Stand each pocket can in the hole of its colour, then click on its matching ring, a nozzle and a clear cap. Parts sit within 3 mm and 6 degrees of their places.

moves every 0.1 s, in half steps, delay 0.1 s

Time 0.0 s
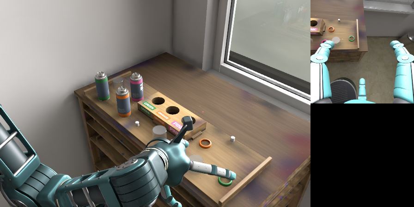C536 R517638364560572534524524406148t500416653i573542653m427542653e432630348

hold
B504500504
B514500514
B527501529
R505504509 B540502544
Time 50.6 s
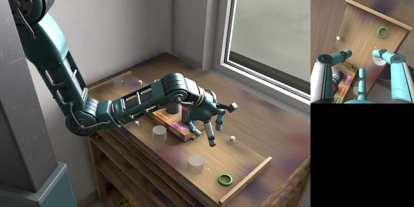C536 R537666425524597503418522447060t500462652i533519653m467519652e445634414

R529538438501530522500
R527536439501530522500
R527534439501530522500
R528532443500528521500
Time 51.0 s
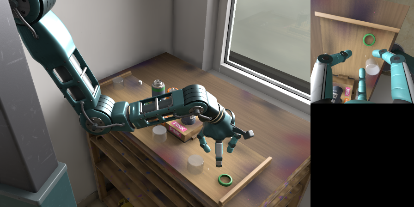C536 R543674412508600500406508467060t500462652i533519653m467519652e456631412

R523526455500522512500
R515518469500514504500
R506508485500508500500
hold
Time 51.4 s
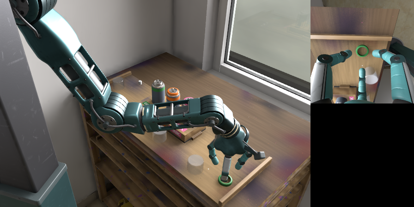C536 R547679404500600501402500480060t500462652i533519653m467519652e465627409

hold
R500500500
hold
hold
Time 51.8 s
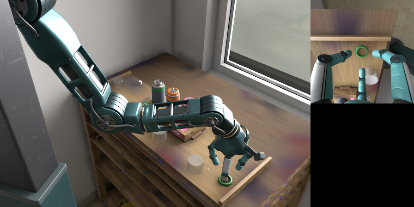C536 R547679403500600500402500481060t500462652i533519653m467519652e465627409

hold
R498500501
hold
hold
R500512500
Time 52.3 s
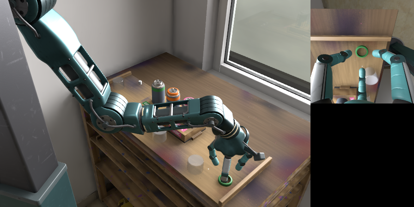C536 R547679403500600500402500481060t500462652i533519653m467519652e465627409

R500524500
R501538502
R503544501
R501538502
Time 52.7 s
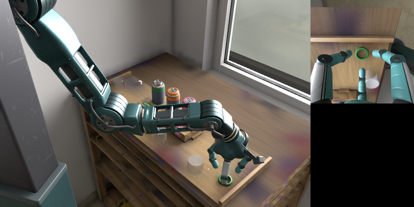C536 R547683403500600500402500481060t500462652i533519653m467519652e464627409

R500526500
R500512500
hold
hold
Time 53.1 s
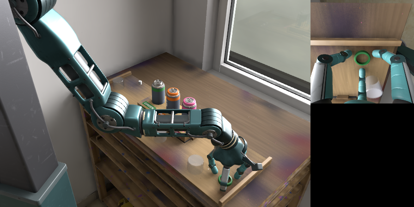C536 R547689404500600500402500481060t500462652i533519652m467519652e465627409

Rt500505500i495497500m504498500
Rt500511500i491495500m509495500
Rt500512500i490494500m510494500
Rt500511500i490494500m510494500
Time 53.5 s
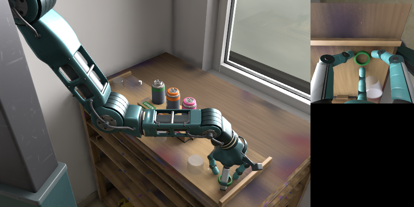C536 R547689403500600500402500481048t500469652i528516652m472516652e465627409

Rt500503499i496498499m503498499
Rt500504498i493496497m506496497
R500502500t500505497i492495496m508496496
R500494500m507496497
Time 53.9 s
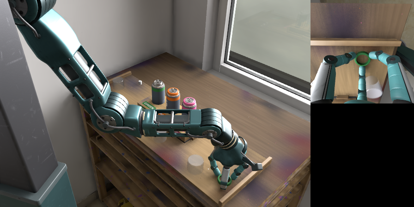C536 R547689403500600500402500481039t500473652i525514652m475514652e465627409

R499484503
R498470505
R490460519500494496500
R477450541499484489500
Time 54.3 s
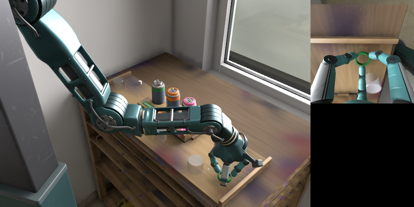C536 R547684404501600500402501481039t500473652i524514652m476514652e464627409

R464448559498476480500
R460448568498474476500
R461452573499474473500
R462452574500474475500
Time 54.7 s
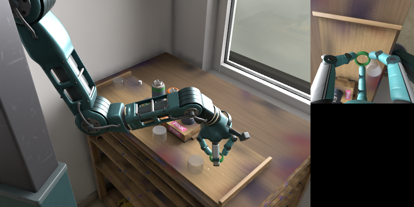C536 R541674416515599500407514465039t500473652i524514652m476514652e453632413

R460450575501472477500
R457446579501470481500
R457446582500468488500
R457444586500468496500
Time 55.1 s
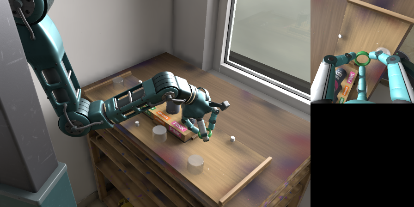C536 R532663433530595505420528447039t500473652i524514652m476514652e439635415

R457448586500468500500
R458454588498468501500
R455464592498466501500
R453474595501466502500
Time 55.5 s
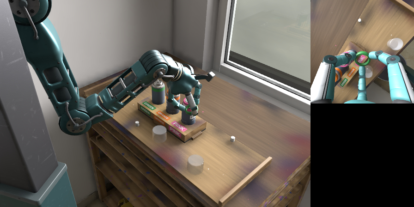C536 R523652451530595510435528430039t500473652i524514652m476514652e438635417

R451484596500466504500
R451490596497466506500
R455494592492468511500
R458496588489468518500
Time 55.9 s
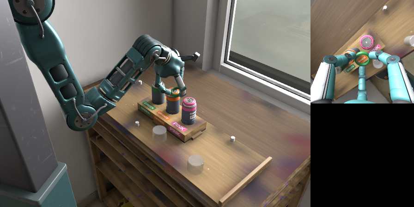C536 R512649471524596515453525415039t500473652i524514652m476514652e440634421

R461496586486470520500
R462496583484472520500
R463496581483472519500
R464498575484472516500
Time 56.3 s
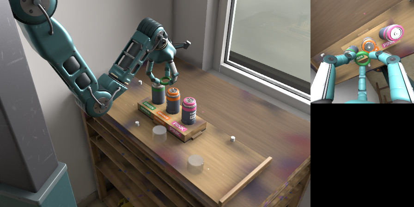C536 R503648488508599507470509405039t500473652i524514652m476514652e449631431

R472506560489476513500
R482518538493484508500
R493520516497492504500
R497510504
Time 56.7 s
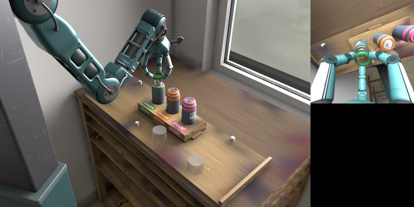C536 R497651499500600499484499401039t500473652i524514652m476514652e454626441

hold
hold
hold
hold
R503512501
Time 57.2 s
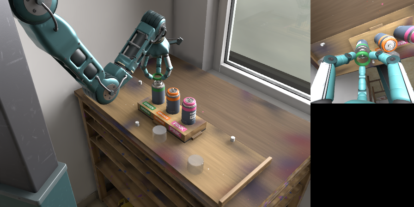C536 R497651499500600500485500401039t500473652i524514652m476514652e454627441

R503522501
R502526499
R500524500
R500522500
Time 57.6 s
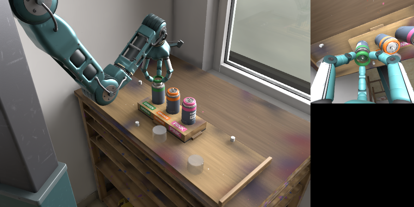C536 R497655499500600500485500401039t500473652i524514652m476514652e453627440

R500518500
R500512500
hold
hold
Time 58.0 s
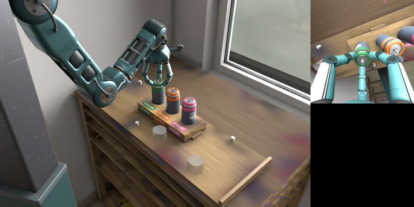C536 R497658499500600500485500401039t500473652i524514652m476514651e452628439

Rt500513495i483489492m516489493
R500504500t500525488i470482481m530482482
R500512500t500533482i461477471m539477471
R500522500i461477471m538477471
R499532498m538477472
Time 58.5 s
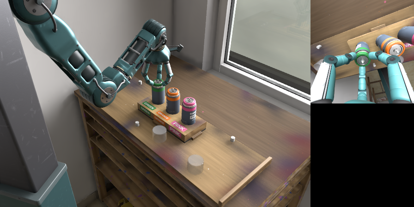C536 R498659499500600500485500401036t500475651i523513651m477514651e452628439

R500538500t500531482m538477472
R500538500
R500534500
R500524500
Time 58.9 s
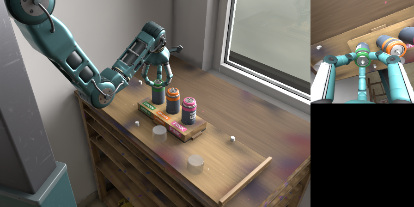C536 R497660499501600502485502401036t500475651i523513650m477513650e452628439

R500510500
R500500500
R500490500
R499488498
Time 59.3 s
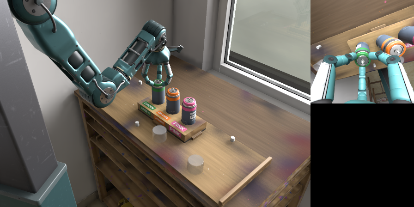C536 R498659499500600500485500401036t500475651i523513650m477513650e452628439

hold
hold
R500498500
hold
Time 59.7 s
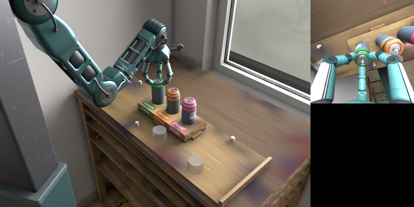C536 R497658499500600500485500401036t500475651i523513651m477513651e452628439

hold
hold
hold
R500506500t500524488i469482481m531482481
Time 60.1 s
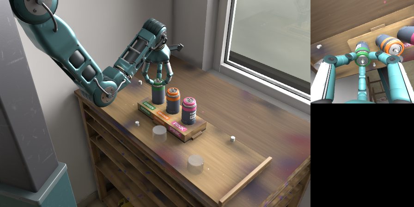C536 R497658499500600500485500401036t500475651i523513651m477513651e452628439

R500512500t500509497i488493496m512493496
Rt500499500i500500501m500500501
Rt500499500i501500500m499500500
R500502500t500499499i501501499m499501499
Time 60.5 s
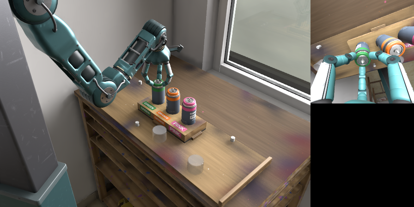C536 R497659499500600500485500401038t500474651i524514652m476514652e452628439

R500498500t500499499i501501499m499501499
R500486500t500495500i504502500m496502500
R497472504502500499500t500493501i505503501m495503501
R489454522507500496500
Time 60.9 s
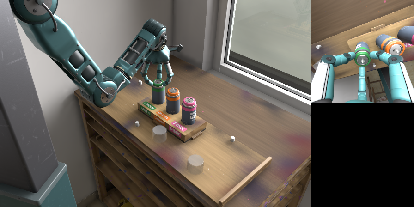C536 R497658499500600500485500401043t500471651i526515651m474515651e452628439

R479448544511500491500t500496501
R469466568518500487500t500498501
R462496583524502486500
R460528584527502487500
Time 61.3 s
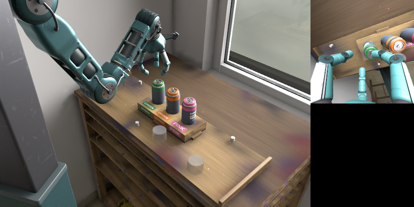C536 R494649508506600508485509402054t500465652i530518652m470518652e451627443

R465548580525502488500
R465558577513500495500
R468560578498500505500
R470562581485502513500
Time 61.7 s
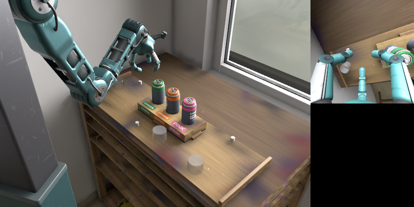C536 R486657525513597523485524404054t500464652i531518652m469518652e444629442

R471562583477502515500
R473556575476502514500
R477552566476500511500
R483544544483500507500
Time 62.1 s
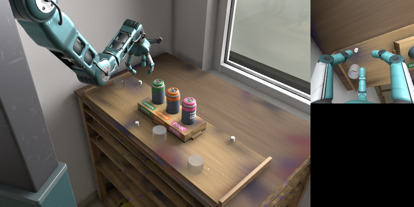C536 R479670541503600508482508402054t500464652i531518652m469518652e447620459

R491536521493500504500
R496524505
hold
hold
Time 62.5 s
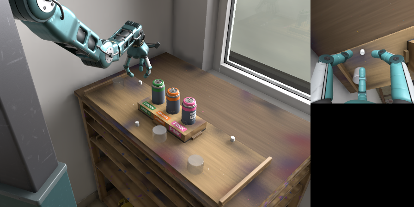C536 R477678547500600500482500402054t500464652i531518652m469518652e449612469

hold
hold
R500512500t500504500i497499500m502499500
R500524500t500509500i493496500m507496500
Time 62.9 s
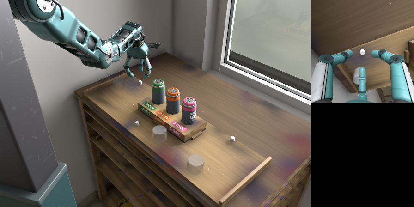C536 R476678547500600500482500402054t500464652i531518652m469518652e449612468

R501536497t500504499i496498499m504498499
R501540497t500514495i482489493m519489493
R499536498t500503500i498499500m502499500
R500524500i499500502m501500502
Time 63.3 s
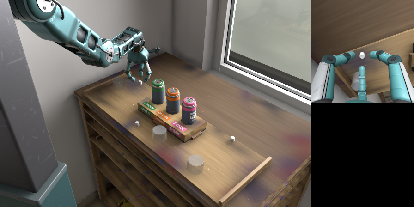C536 R477684546500600500482500402038t500472651i523514651m476514651e449611470

R501512502t500502500i497498500m503498500
Rt500518492i478487488m522487488
R500500500t500503499i496498499m504498499
Rt500494503i507504504m493504504
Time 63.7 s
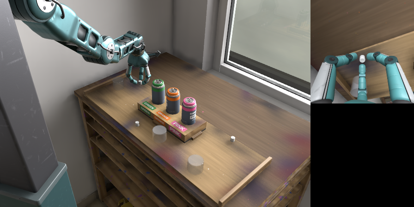C536 R477688547500600500482500402019t500480649i515508649m485508649e450610471

Rt500489505i515508507m485508507
Rt500496503i505503504m495503504
Rt500507501i494497501m506497501
Rt500512500i490494500m510494500
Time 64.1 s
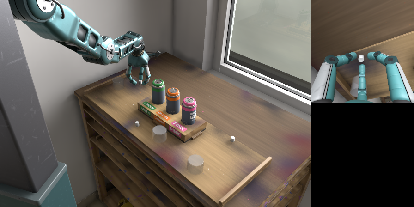C536 R477688547500600500482500402033t500475653i521512652m479512652e450610471

Rt500512500i490494500m510494500
Rt500506497i492495496m508495496
Rt500501500i499499500m502499500
Rt500508496i490494494m510494494
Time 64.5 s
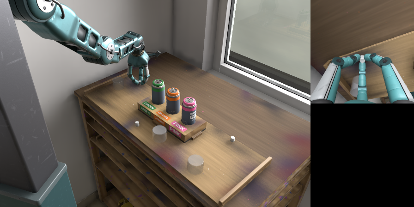C536 R476688547500600500482500402012t500486653i512507653m488507653e450610471

Rt500516493i481489489m519489489
R500498500t500522487i473485480m526485480
R503484496t500521488i474485481m526485481
R505468488
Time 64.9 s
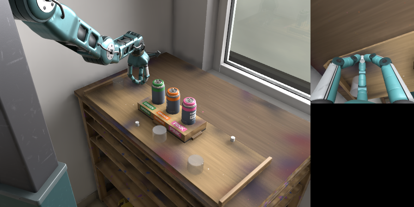C536 R477688547500600500482500402009t500488652i511506652m489506652e450610471

R511456471505502497500
R517450456512502493500
R520444443518500492500
R525434431524500489500
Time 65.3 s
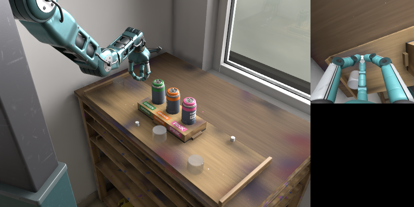C536 R479680542502600505481505402008t500488652i511506652m489506652e448618461

R529426422524502486500
R530422419518502487500
R531422421
R534426421488500502500
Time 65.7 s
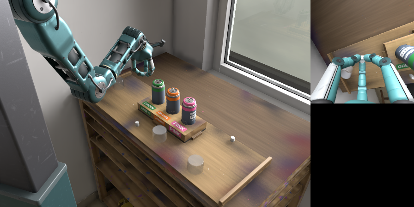C536 R485664527511597521482522404008t500488652i511506652m489506652e444629443

R537434419475502512500
R541450415470502517500
R540470416473500517500
R532486431481500511500
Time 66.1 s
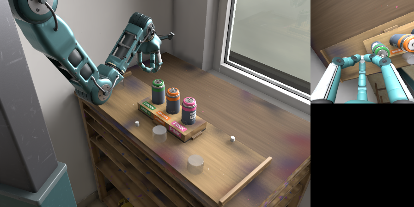C536 R492651510505599509480510402008t500488652i511506652m489506652e450628442

R520496454490500506500
R507500480
R503500496
R501500502
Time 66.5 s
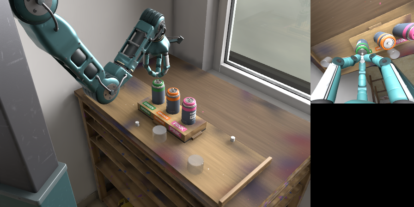C536 R497650499500600500480500402008t500488652i511506652m489506652e454626442

hold
hold
R502510499
R503520501
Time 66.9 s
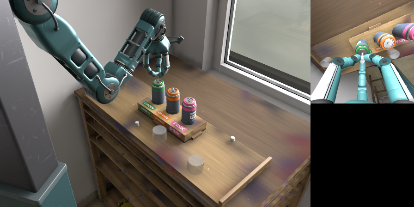C536 R497650499500600500480500402008t500488652i511506652m489506652e454626442

R501526502
R501526502
R500526500
R499530498
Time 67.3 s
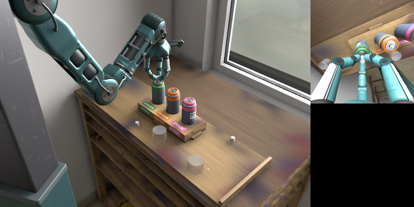C536 R498654499500600500480500402008t500488652i511506652m489506652e453627441

R500538500
R500540500
R500536500
R500532500
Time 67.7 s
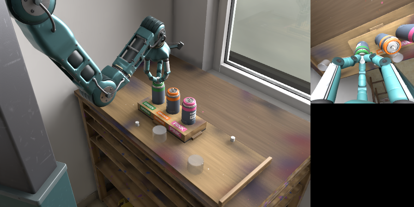C536 R498656499501600501480501402008t500488651i511506651m489506651e452628440

R500522500
R500512500
R501500502
R500492500
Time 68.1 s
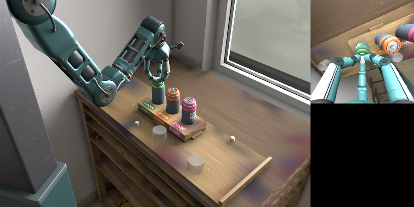C536 R497655499501600501480501402008t500488651i511506651m489506651e452628440

R498492501
hold
R499494498
hold
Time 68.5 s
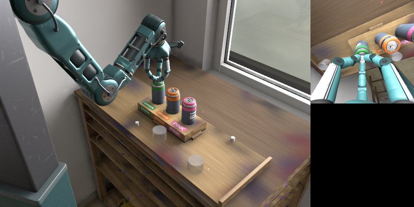C536 R497655499500600500480500402008t500488652i511506652m489506652e453627440

hold
hold
R500506500t500511495i486492492m514492492
R500510500t500501500i499500500m501500500
